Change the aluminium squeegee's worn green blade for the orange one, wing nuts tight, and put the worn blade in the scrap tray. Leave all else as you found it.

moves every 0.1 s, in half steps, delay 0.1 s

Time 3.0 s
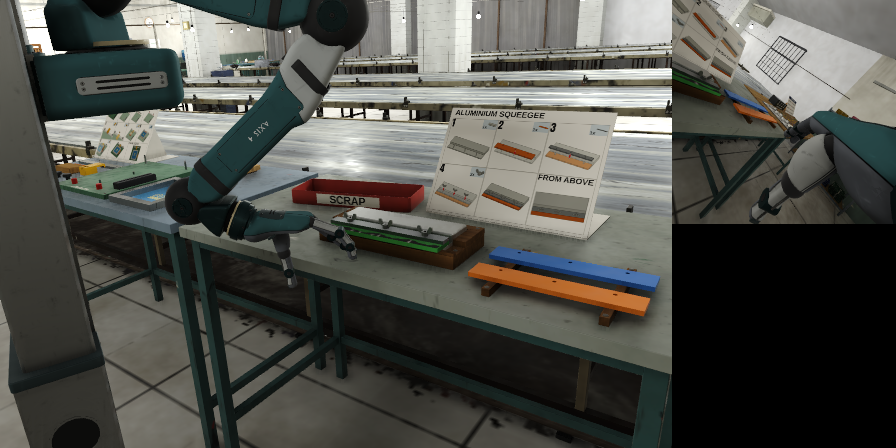C519 R487588451547588500588453491096t515488623i521606624m504606625e499492446

hold
B500500498
B501500492
B503500482
B504500473
B505500464
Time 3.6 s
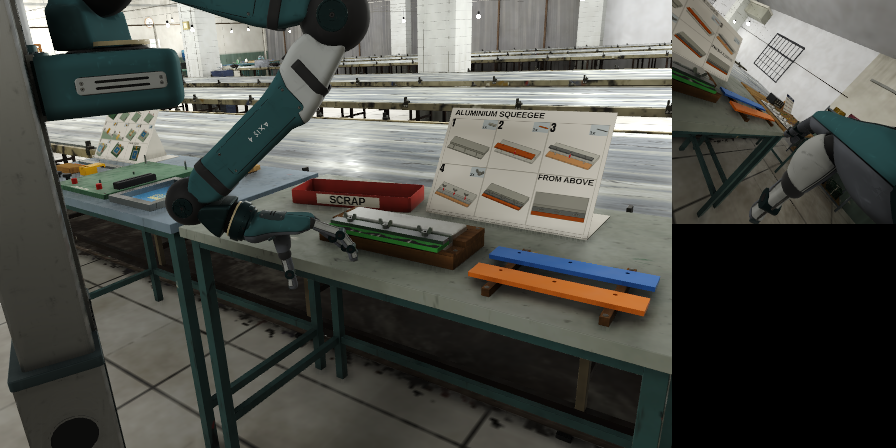C519 R488588448547588497587453487096t515488623i521606624m504606625e500492442

B506500457
R500500498 B508500449
B509500442
B510499436
B510499430
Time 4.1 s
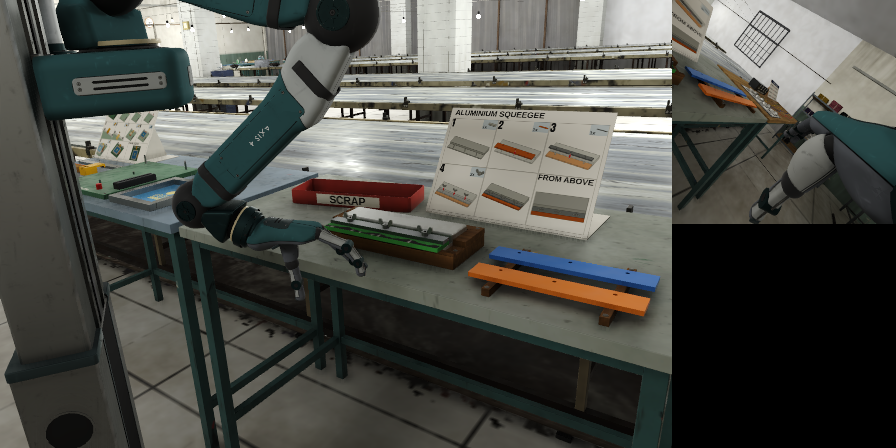C519 R491588433546588488583453470096t515488623i521606624m504606625e502492425

B511499426
B512499422
B512499419
B512499416
B513499415
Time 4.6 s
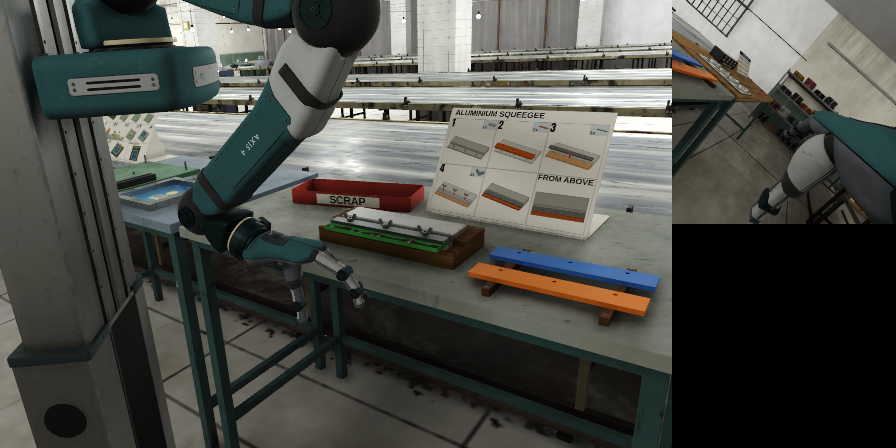C519 R490588411541588476571453448096t515488623i521606624m504606625e498492400

B513499415
B513499416
B512499417
B512499420
B511499424
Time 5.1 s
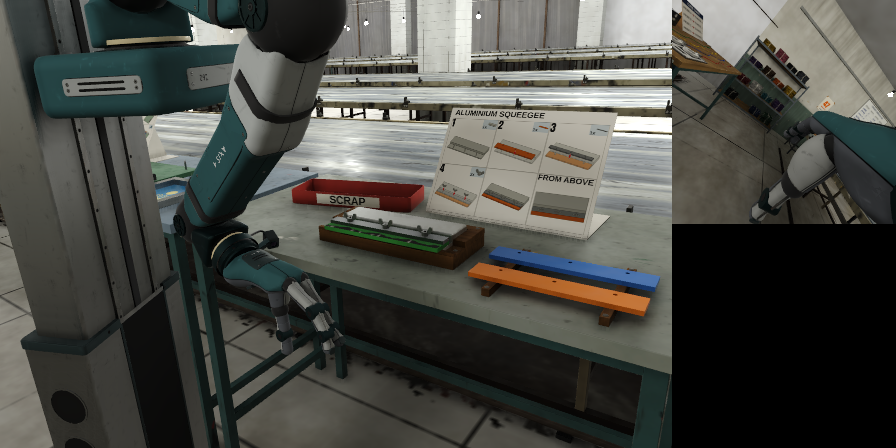C519 R482588388531588464552453429096t515488623i521606624m504606625e486492376

B511499428
B510499433
B509499439
B508499447
B507499454
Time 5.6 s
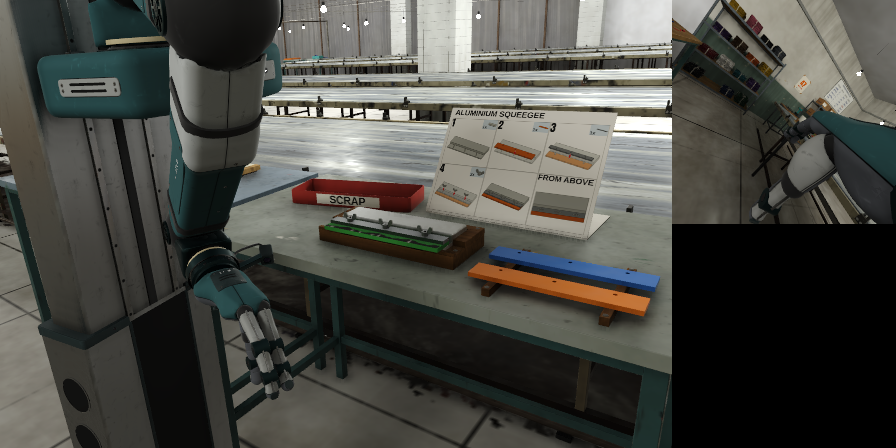C519 R471588373522588458534453419096t515488623i521606624m504606625e473492360

B506500461
B505500469
B503500478
B502500487
R501500503 B503500495
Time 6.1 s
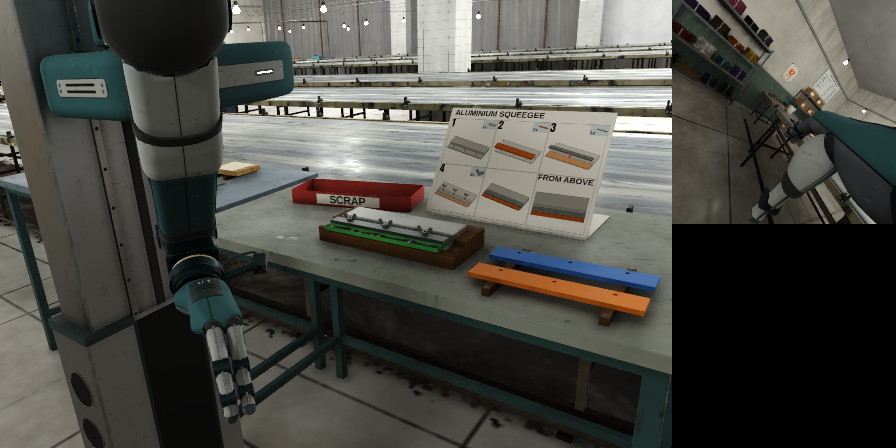C519 R466588367518588456525453416096t515488623i521606624m504606625e466492355

B511500499
B522500500
B528500501
B521500502
hold
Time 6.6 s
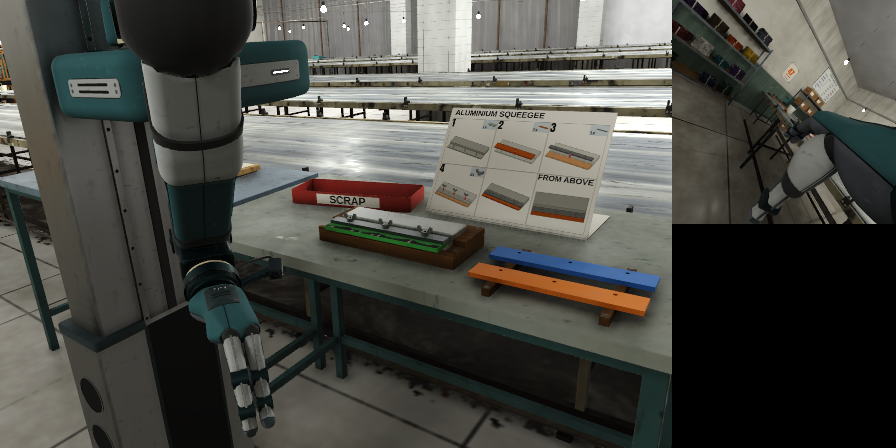C519 R474589361518588456525453415096t515488623i521606624m504606625e473492349

hold
hold
R501500498
hold
hold
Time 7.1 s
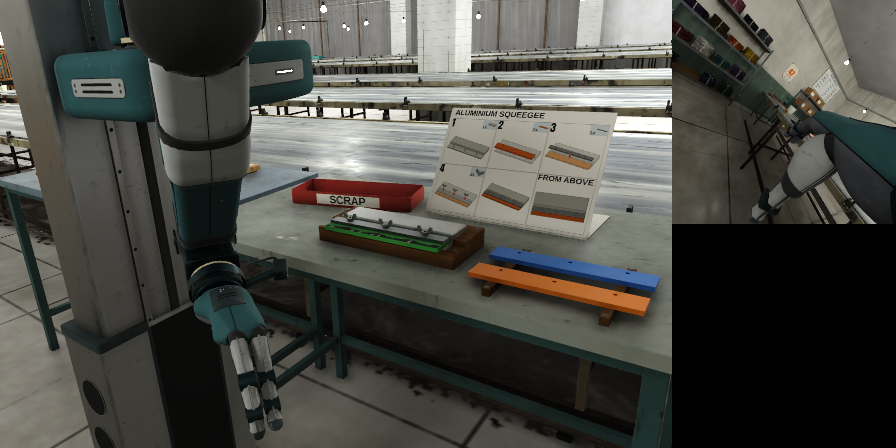C519 R474588361518588456525453416096t515488623i521606624m504606625e474492349

hold
hold
hold
E501500
E511500
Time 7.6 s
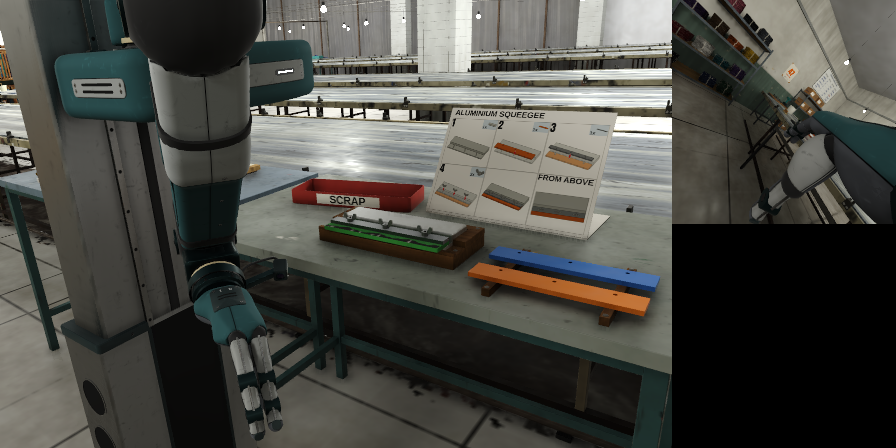C519 R473588361518588456525453416096t515488623i521606624m504606625e473492349

E531501
E559502
E589503
E617504
E640505
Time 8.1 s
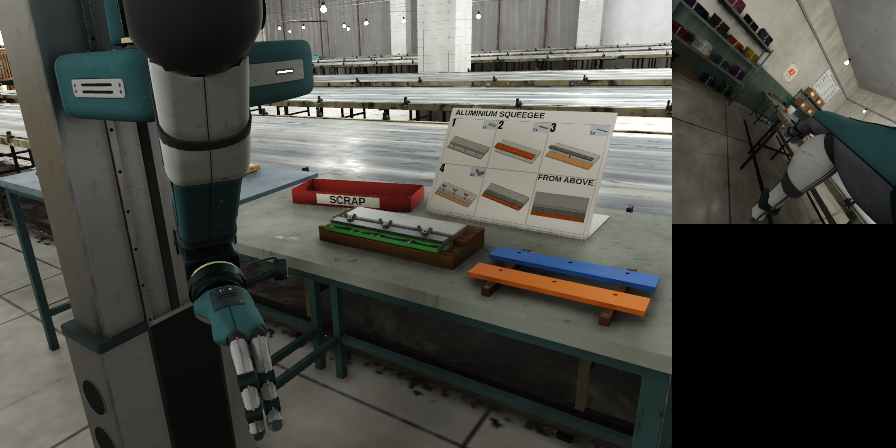C519 R473588361518588456525453416096t515488623i521606624m504606625e473492349

E657506
E668506
E672506
E669506
E659505
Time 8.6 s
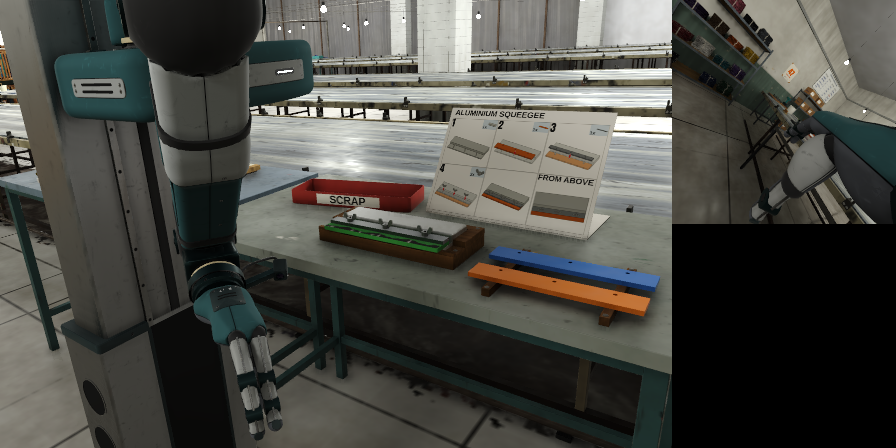C519 R473588362518588456525453416096t515488623i521606624m504606625e473492349

E642505
E620504
E592503
E561502
hold
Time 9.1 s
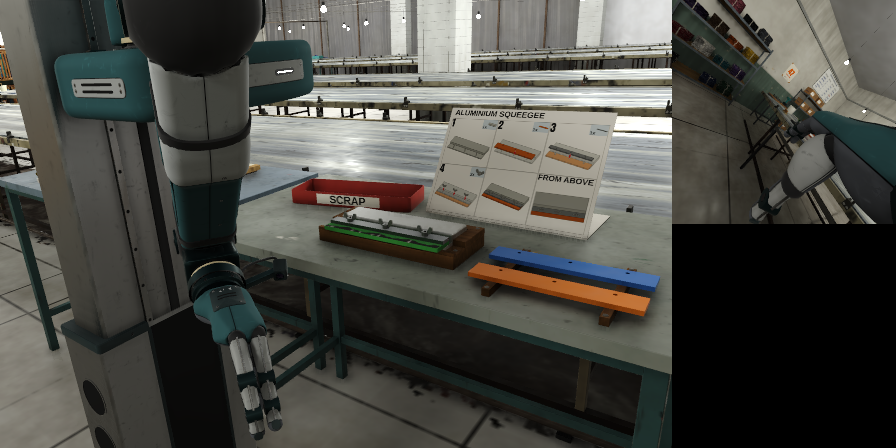C519 R473588362518588456525453416096t515488623i521606624m504606625e473492349

hold
hold
hold
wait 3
R518494503501492502500t500511501i500489501m500488500
R539486507503482503500
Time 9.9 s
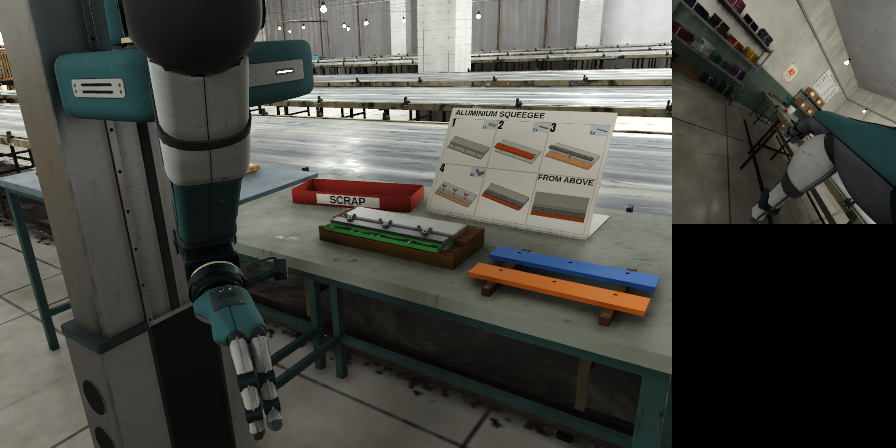C519 R474588362518588456526453416096t515488623i521605624m504606625e475491349

R561480511505474506500t500513501i500487500m500488500
R577476517506468508500t500512500i500489500m500488500
R588472521505466506500t500512500i500488500m500488500
R590470524507464505500t500511500i500488500m500488500
R592472530508464506500t500511500i500488500m500488500
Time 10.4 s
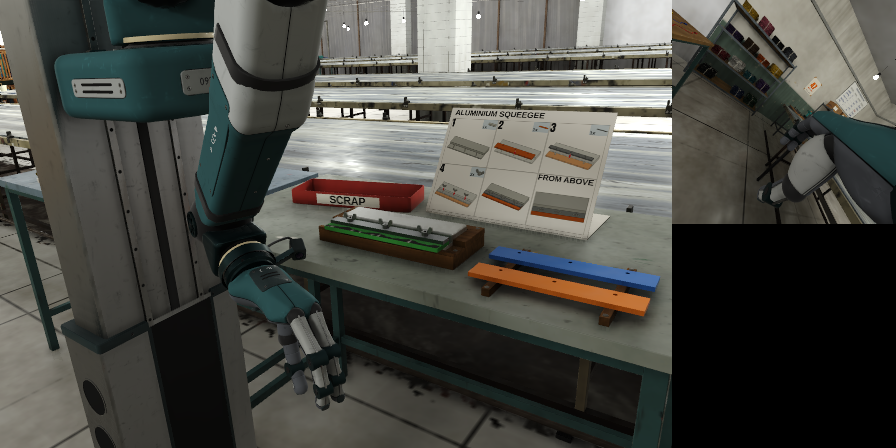C519 R492582365524591466549458424060t515509625i521583625m504584625e496476357

R593472537506464508500t500510500i500495500m500493500
R592472546506464508500i500495500m500495500
R592474554505464506500t500502500m500497500
R591476562507464505500t500501500m500498500
R590476571505464503500t501511498i500492499m500495499
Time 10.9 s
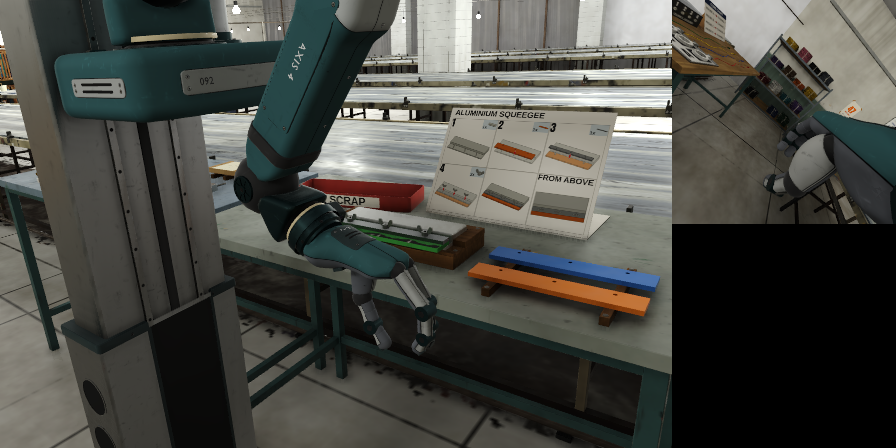C519 R516576376526594479574466442039t515520625i521573625m504574625e514456377

R584476579504464505500t500505499i500496499m500498499
R577478584503466503500t500499500i500501500m500501500
R572480591501466502500m500502501
R568482594501466502500
R560484598503468500500
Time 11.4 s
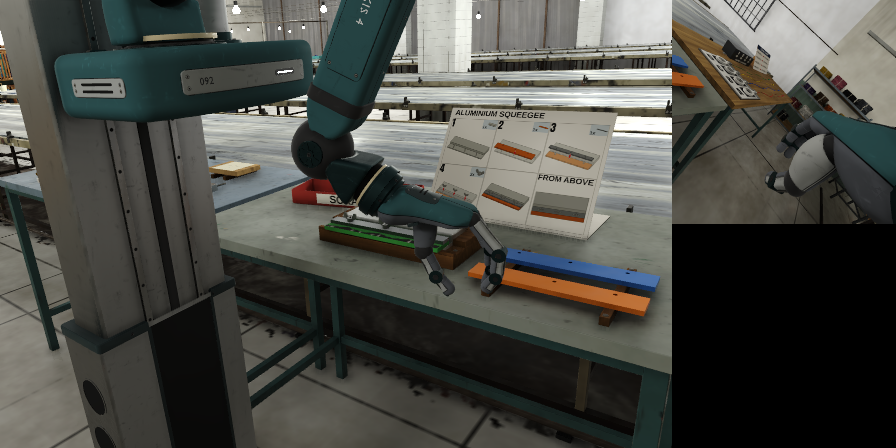C519 R537570397528595489590470467035t515522624i521572625m504573625e523443401

R554484603502468499500
R547486607502468499500
R541486612502468499500
R534488613502468499500
R526490613500468500500
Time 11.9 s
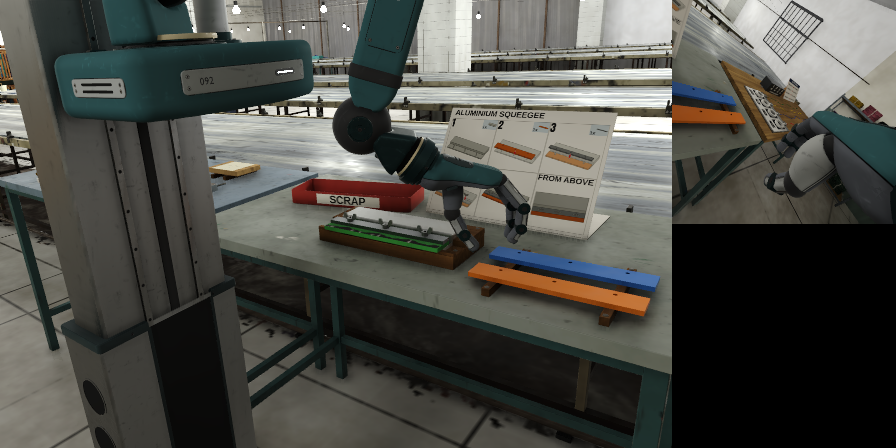C519 R550566424530595498595470494036t515521624i521572625m504573626e524437424

R520490616502470499500
R515490618502470499500
R505492618502470499500
R499492618500470500500
R493492617501472502500
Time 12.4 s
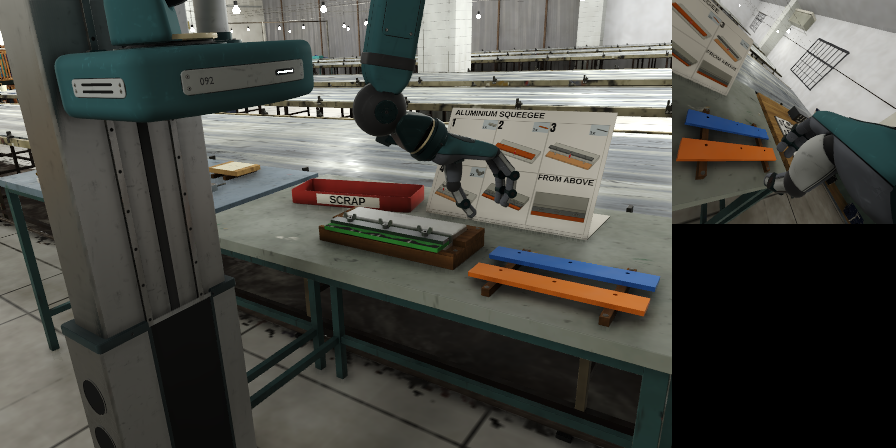C519 R555564454530595506593470520036t515521624i521572625m504573626e521434445

R485494616501472504500
R479496616499472506500
R475496614498472507500
R472494617496472508500
R467496613495474509500
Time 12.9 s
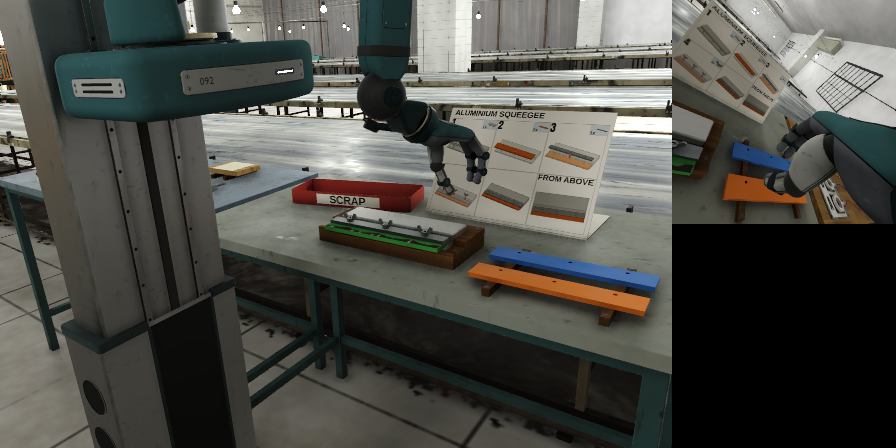C519 R551563484523597511586474544036t515521624i521572625m504573626e512430462

R469496604495476509500
R472496591496480508500
R477498569497484505500
R481498547498490504500
R489498525
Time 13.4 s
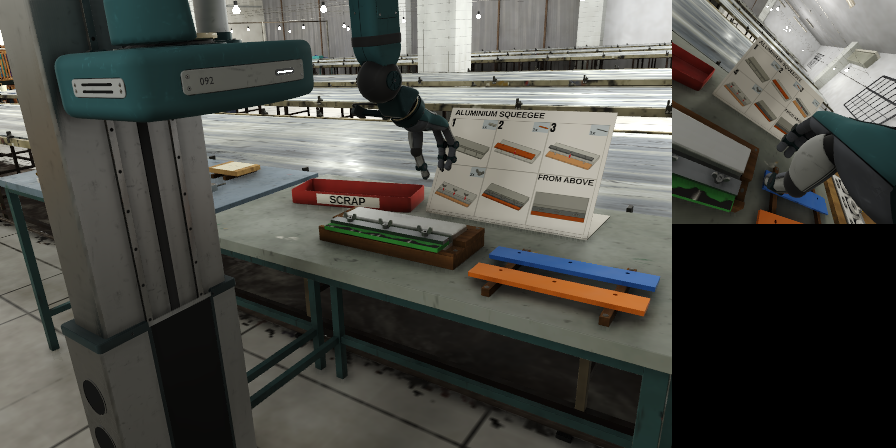C519 R545562506515598510578482560036t515521624i521572625m504573626e505428472

hold
R498500501
R498500501500500500500
hold
R500508500e500508500
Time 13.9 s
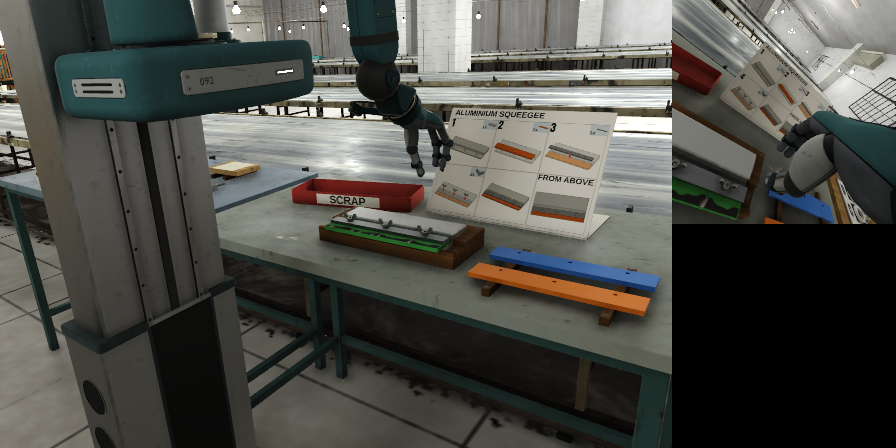C519 R544562509514598511577483561036t515521624i521572625m504573626e504428473

R500522500e500522500
R500538500e500538500
R500548500e501548502
R500554500e504554502
R500550500e504550502
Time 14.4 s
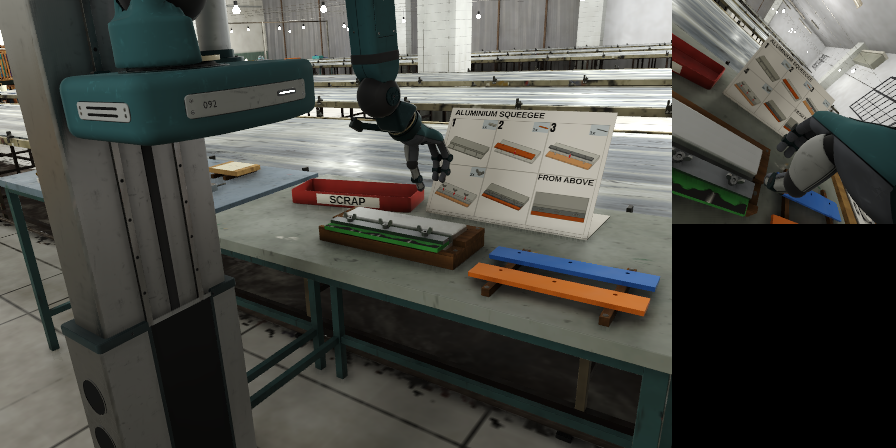C519 R544572509513599511577483561036t515521624i521572625m504573626e505439473

R500544500e501544502
R500538500e499540498
R499540498e499542498
R499544498e500544500
R502544499e500544500
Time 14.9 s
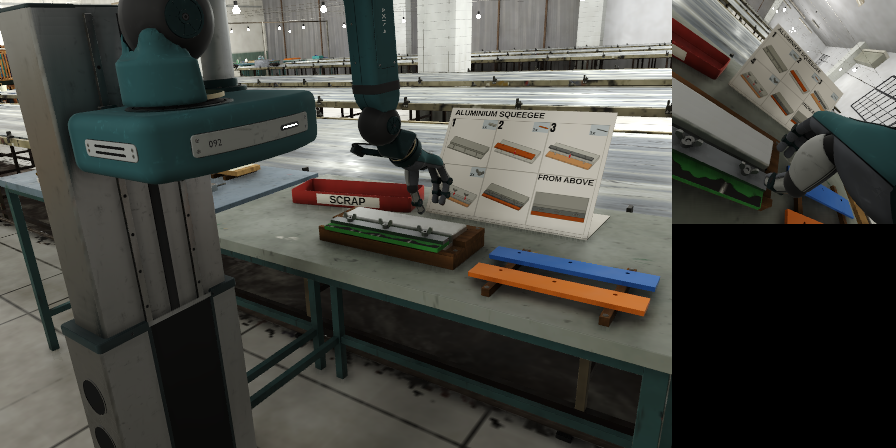C519 R543584509514598511577483561036t515521624i521572625m504573626e505450473

R500534500e497536497
R500520500e493520495
hold
hold
hold
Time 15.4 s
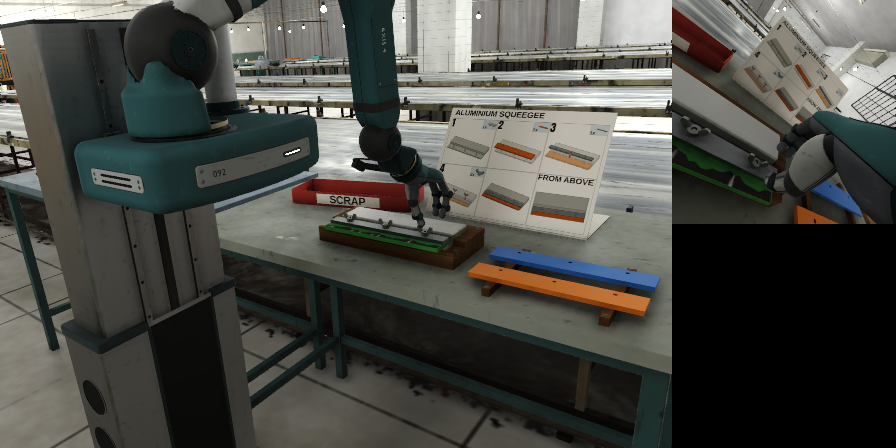C519 R544589509514598511577483561036t515521624i521572625m504573626e504455472

hold
hold
Rt500515500i500502500m500487500
Rt502529494m500480491
Rt505536487m501480491
Rt506535483m501481489
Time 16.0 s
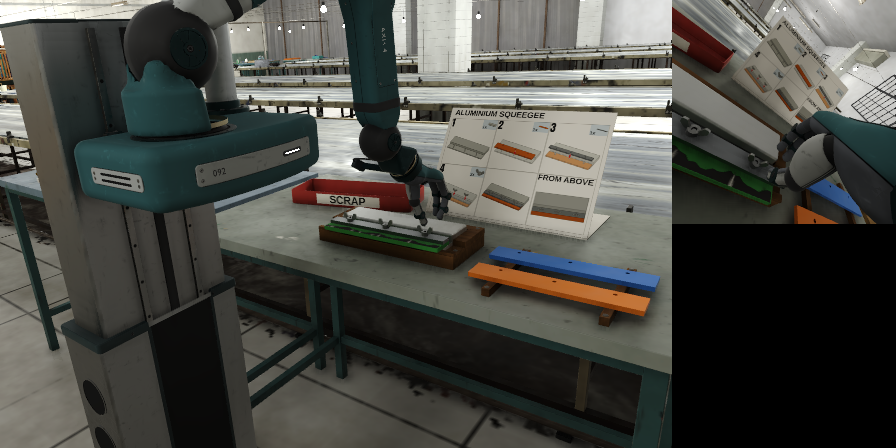C519 R544589509514598511577483561009t516541622i521574625m504557621e504455472

Rt505523487m501483487
Rm500484486
Rm500486485
Rm500488484
Rm500493486
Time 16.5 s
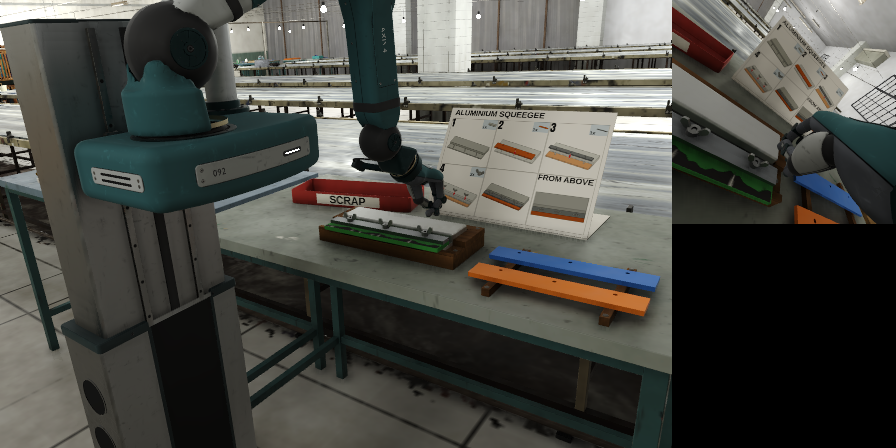C519 R544589509514598511577483561000t522569607i521575625m505531600e504455472

Rm500497490
Rm500500492
Rm500500492
Rt501506493i500492500m500500492
Ri501490501m500501492
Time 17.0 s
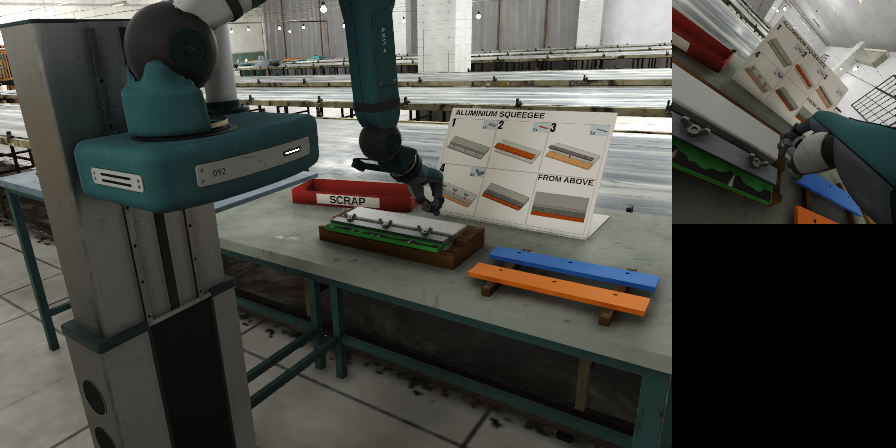C519 R544589509514598511577483561000t523570607i521575625m505528586e504455472

Ri500490501m500501492
Ri500488500m500501492
Ri499485499m501501492
Ri499483498
Ri499483497m501502492
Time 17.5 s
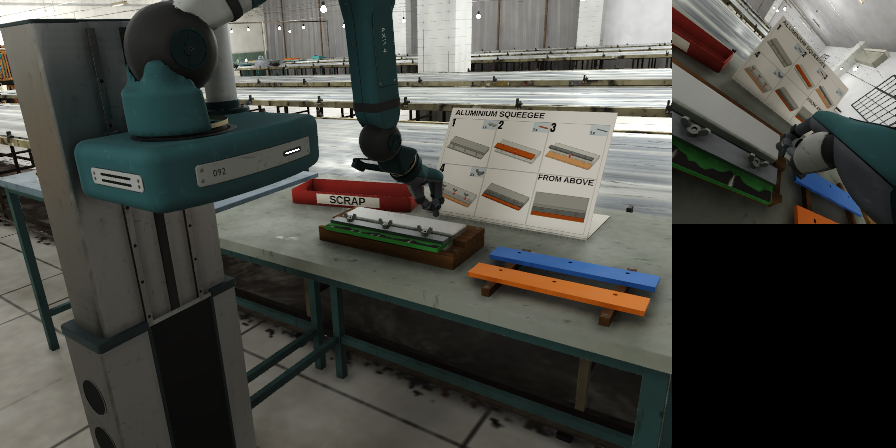C519 R544589509514598511577483561000t523570606i523574628m505530581e504455472

Ri499483497m500502493
Rm500502493
hold
Rm501502493
hold
Rm501502493
R498500501
R489506509500496500500
R480512517500494500500m501502493
R478512518500494500500
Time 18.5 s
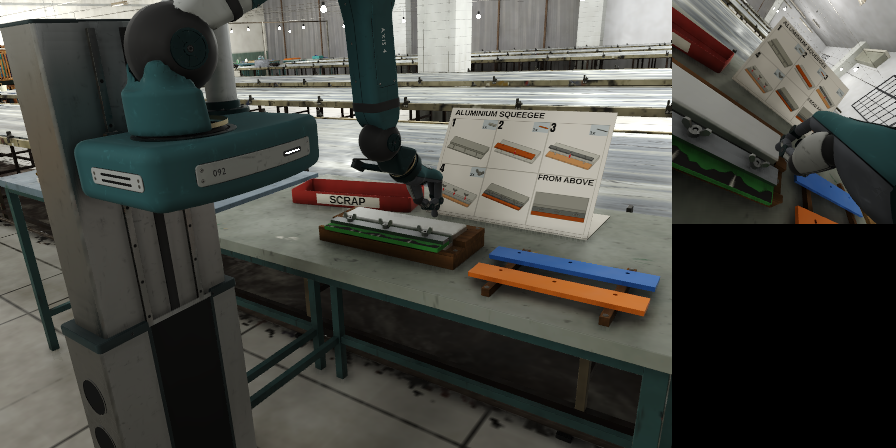C519 R542590510513598511576483562000t524569607i523572628m504532577e503456474

R483508514500494500500m501502493
R491504508m501502493
R495502504
Rm501502493
Rm501502493
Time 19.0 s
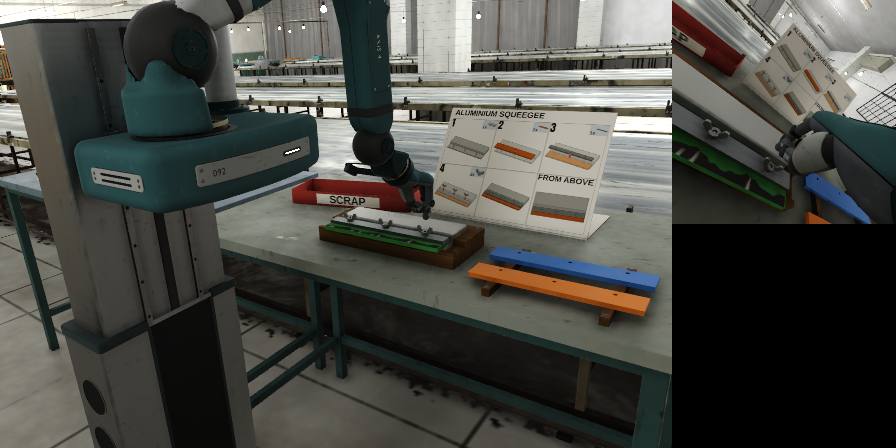C519 R539592512513599511574483565000t524569607i523572628m504532576e503458476

R500502500m501502493
R500512500m501503493
R500522500m501503493
R500524500m501503494
R500518500m501503494
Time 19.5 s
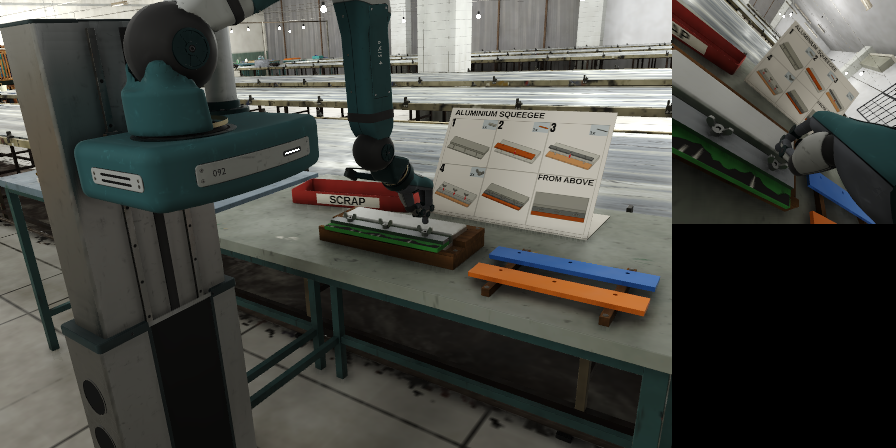C519 R539595513513599511574483565000t523568607i523572628m504537569e504461477

R499510498m501503494
R496502498
R487498497500498500500
R476498494
R472500479
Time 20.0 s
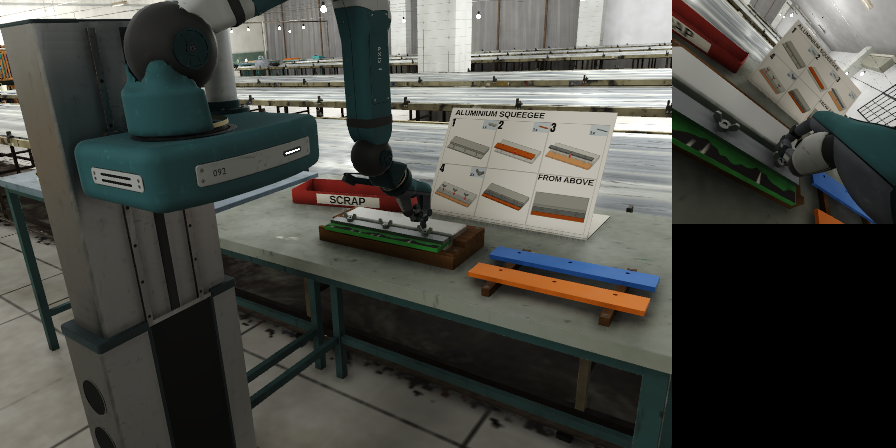C519 R537596512513599511574483565000t523568607i523571628m505540564e504462478

R479500465500502500500
R500500456500508500500i498481496
R522500458500512500500
R540500480500510500500
R552500506
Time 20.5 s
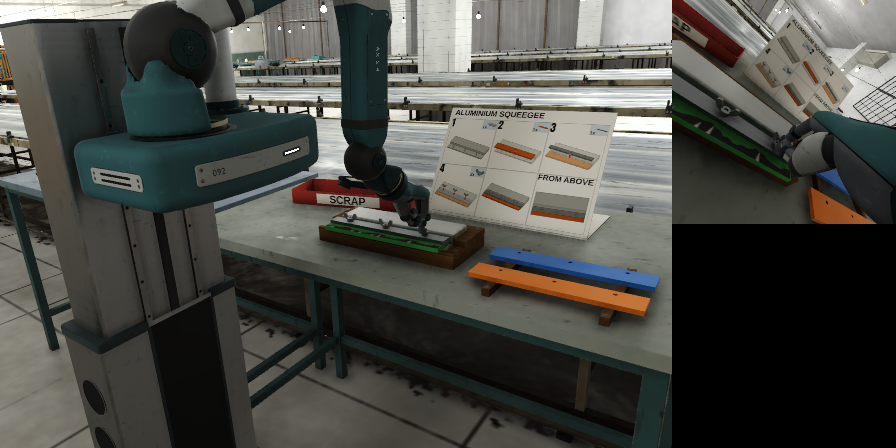C519 R538596504514598511577483561000t523567607i522570628m505540564e507461474

R538500533500498500500
R514498548500494500500
R482498541500490500500
R459498523500490500500
R452498493
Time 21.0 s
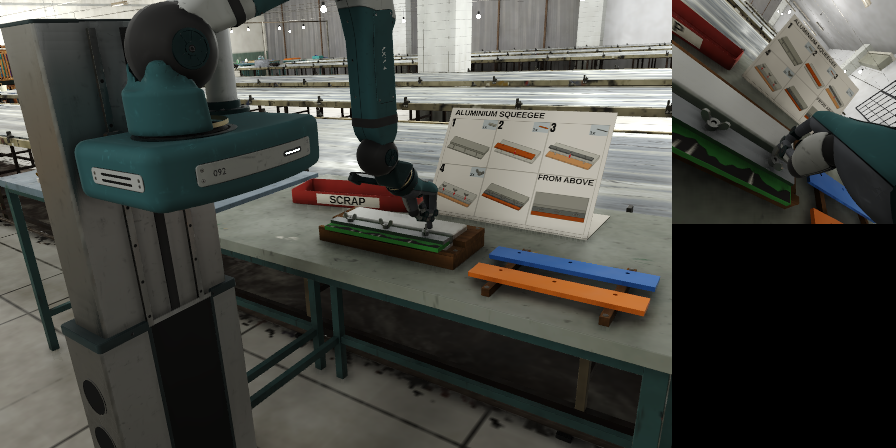C519 R540596512513599511575483564000t523567607i521570628m505540564e505462476

R460500468500500500500
R487500453500506500500
R514500454500510500500
R538500474500510500500
R551500499500508500500
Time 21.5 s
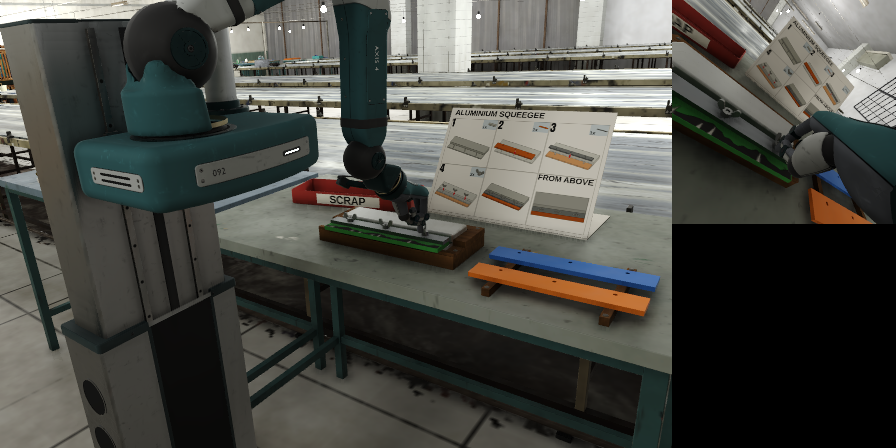C519 R537596504514598511577483561000t523567607i522570628m505540564e506461474

R543500530500502500500
R521500547500494500500
R490498545500490500500
R463498528500490500500
R452498498
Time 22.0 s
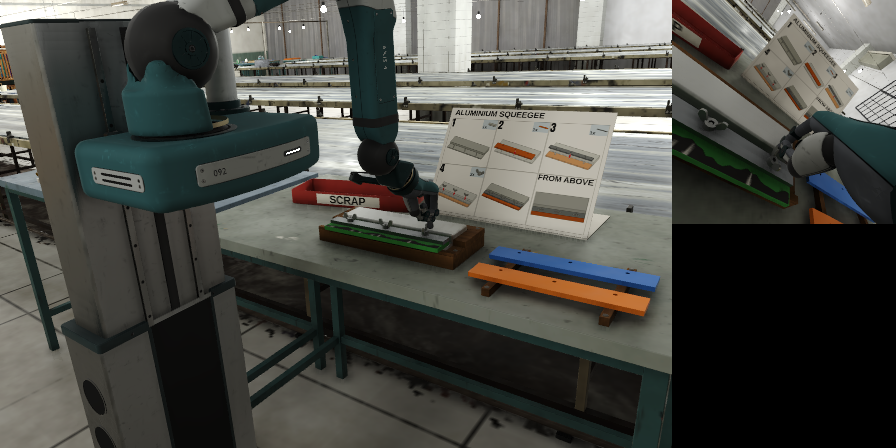C519 R540596512513599511575483564000t522567607i522570628m505540564e504461477

R457498473
R481500456500504500500
R507500452500510500500
R534500469500510500500
R549500493500508500500
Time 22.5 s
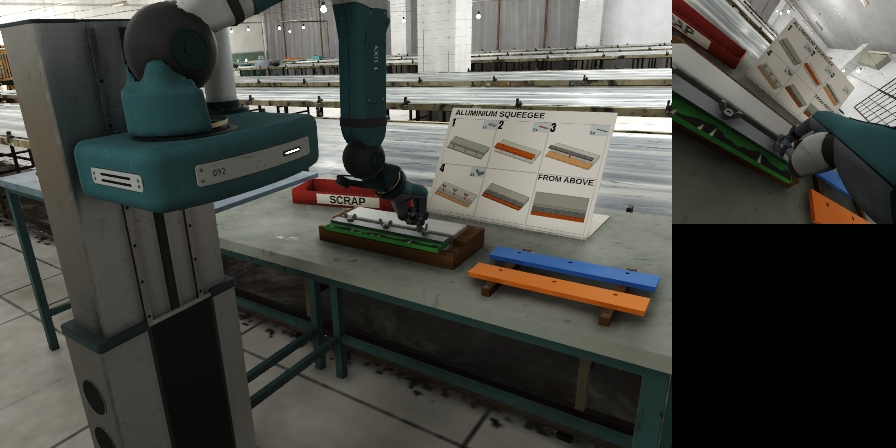C519 R537596504514598511577483562000t523567607i522570628m505540564e506461475

R546500524500502500500
R529500544500496500500
R497500547500492500500
R468498534500490500500
R453498506502492499500
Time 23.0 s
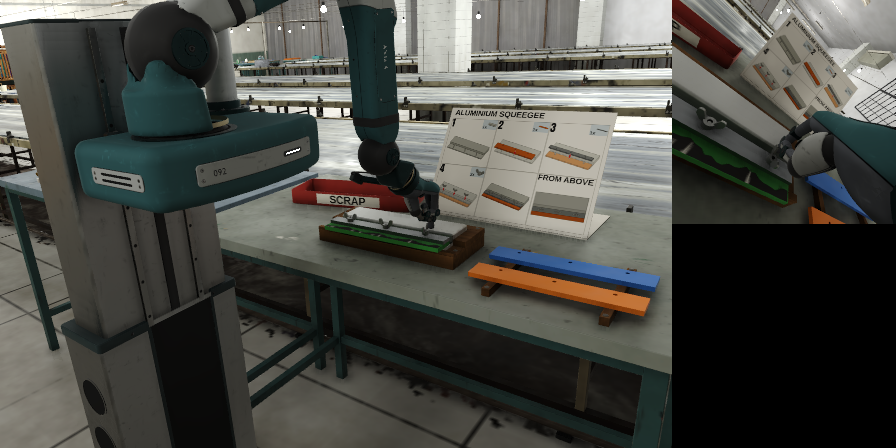C519 R540596512513599511575483564000t522567607i522570628m505540564e505461477

R454498479
R476500458500504500500
R500500450498510501500
R527500464498510501500
R548500486500510500500
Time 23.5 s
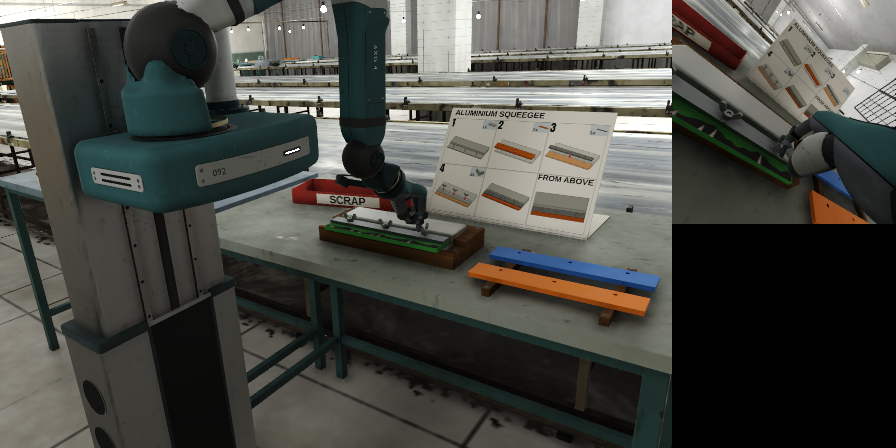C519 R536595504513599511577483562000t523567607i523570628m505540564e506460475

R548500517500504500500
R533500540500498500500
R503500547500492500500
R475500539500490500500
R456498513500490500500
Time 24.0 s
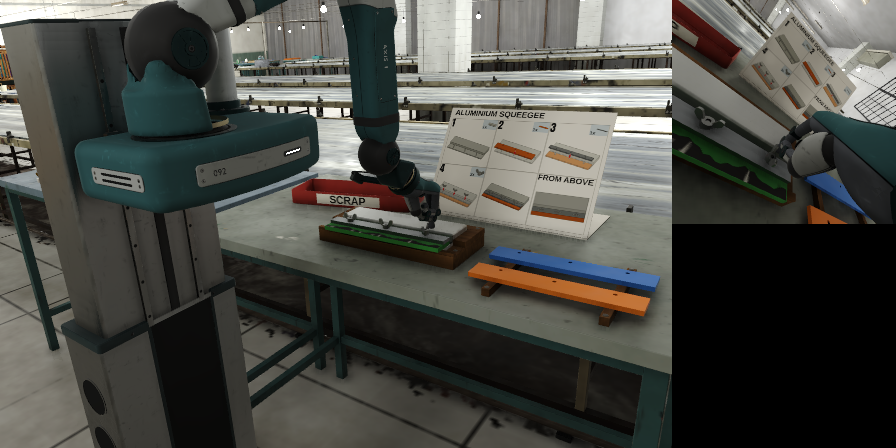C519 R541596512513599511575483564000t522567608i522570628m505540564e505461477

R452498486
R468500464500502500500
R491500458500506500500
R512500467500508500500
R519500479500506500500
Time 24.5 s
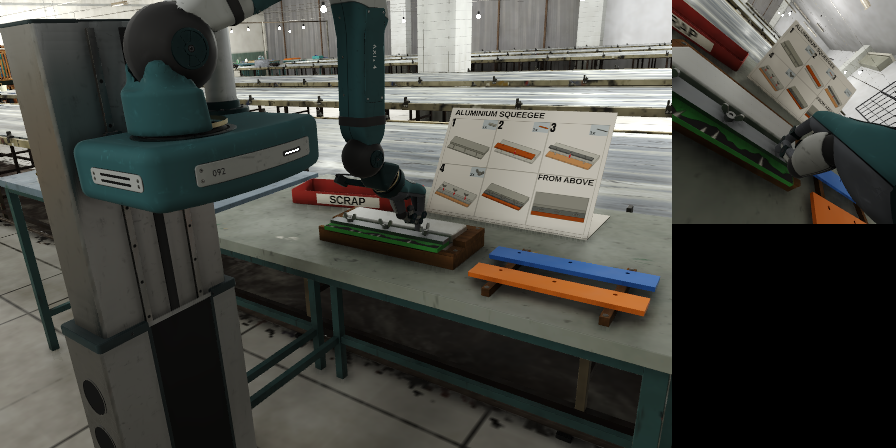C519 R535595505513599511576483563000t522567607i522570628m505540564e505460475

R515500490500504500500
hold
hold
hold
R500486500
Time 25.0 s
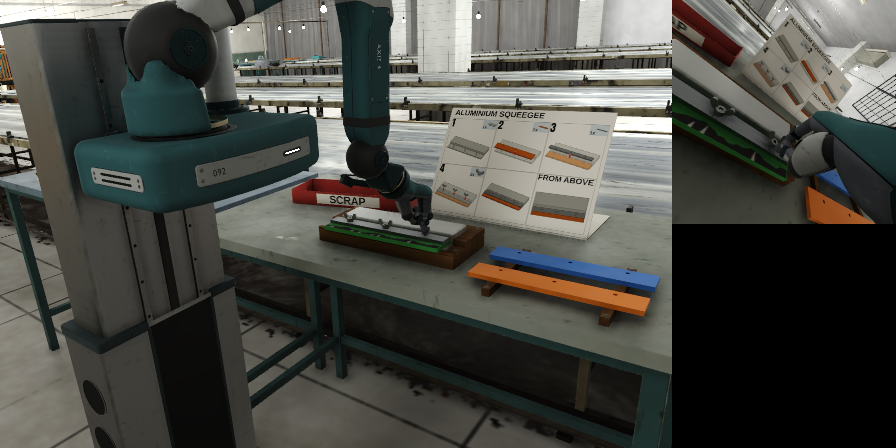C519 R537595504514599511577483561000t522567607i522570628m505540564e506460474

R497474503
R482474522500494500500
R466484544500486500500
R454494564500480500500
R448500575500478500500
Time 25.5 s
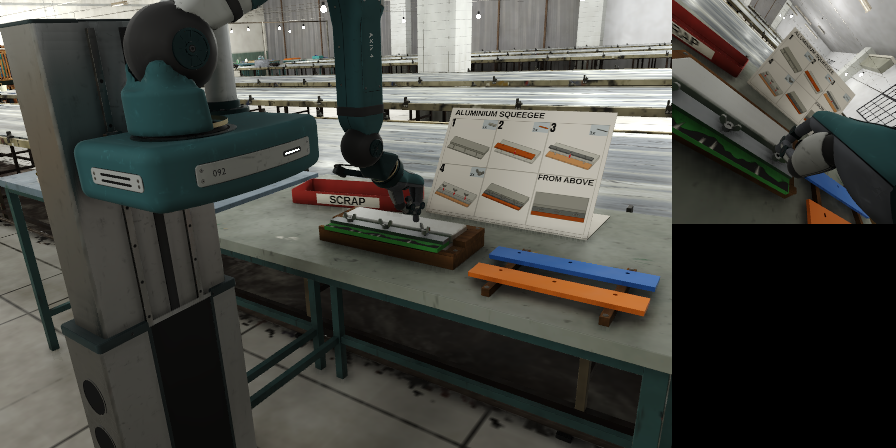C519 R532591512513598512571483568000t522567607i522570628m505540564e500456477

R448502572500480500500
R451502564501482502500
R463502549501486502500
R473502533500492500500
R486500517
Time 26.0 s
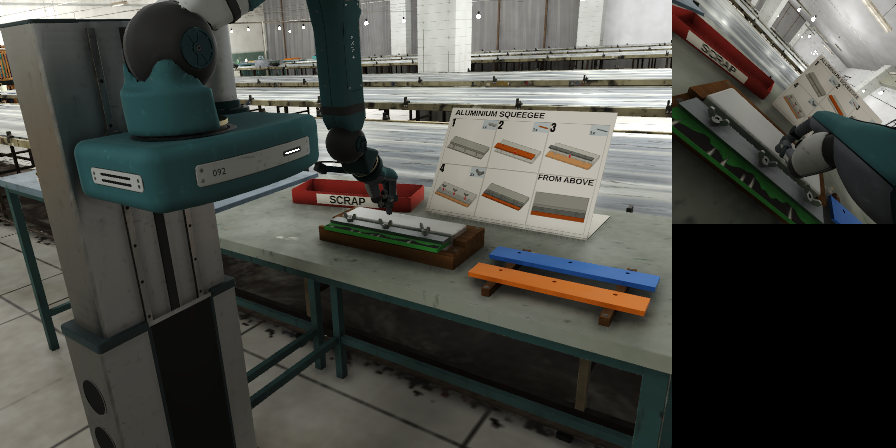C519 R521591527511599513561483577000t522567607i522570628m505540564e493457485

R494500508500498500500
R497498503
hold
R499502498
R499512498
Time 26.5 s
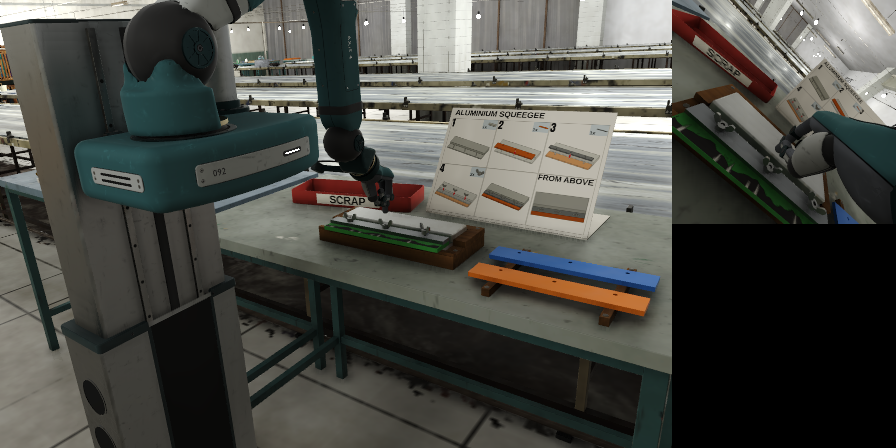C519 R521592528511599513560483578000t522567607i522570628m505540564e492457485

R500522500
R500524500
R499518498503500500500
R499510498
R497504497500500500500
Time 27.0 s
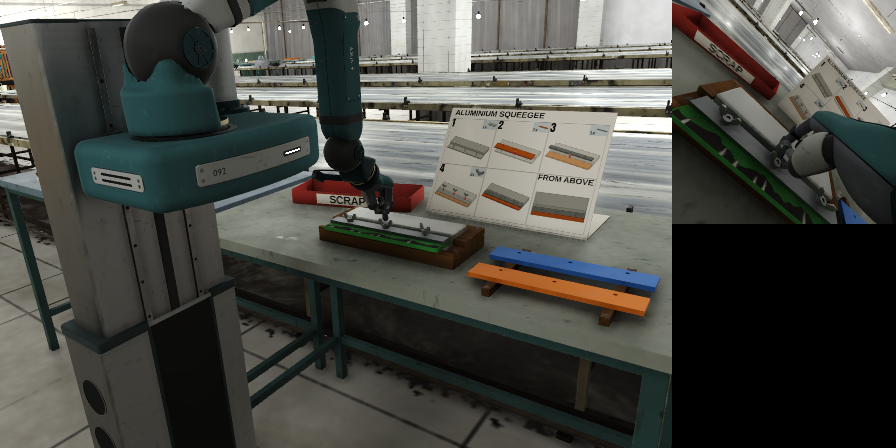C519 R520596527511598514561482577000t522567607i522570628m505540564e494462487

R489500496500498500500
R478498492
R474498478
R479500463
R500500456500506500500
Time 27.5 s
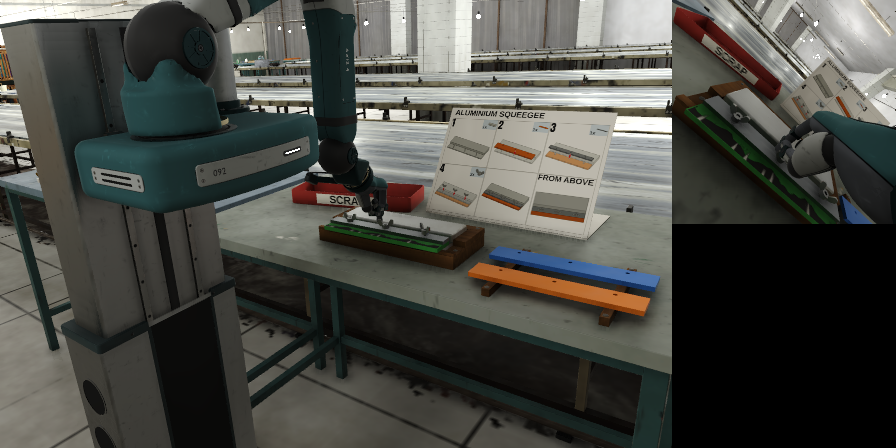C519 R516596523511598514560482578000t522567607i522570628m505540564e493461488

R524500460500510500500
R543500483500510500500
R550500510500508500500
R533498537500500500500
R510498549500494500500
